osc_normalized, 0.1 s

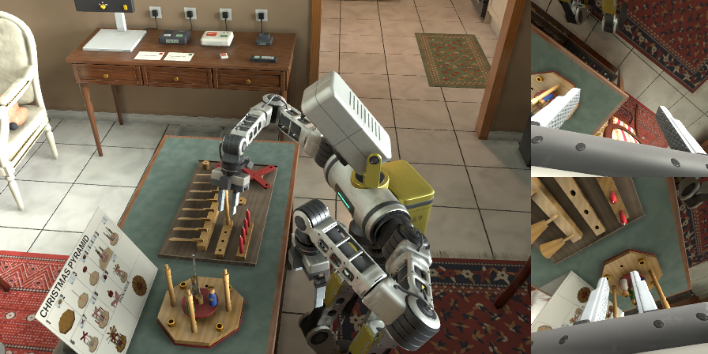R 391 -237 1029, 23 26 -94, -74 67 0, 32. L 311 230 1150, 0 0 -100, 0 100 0, 110. Base. Camera 657 1003 2097, -24 -76 -60, -95 32 -2

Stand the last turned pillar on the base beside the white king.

[-0.044, -0.163, 0.008, 0.000, 0.000, 0.000, 0.41, 0.000, 0.000, 0.000, 0.000, 0.000, 0.000, -1.00, 0.000, 0.000, 0.000]
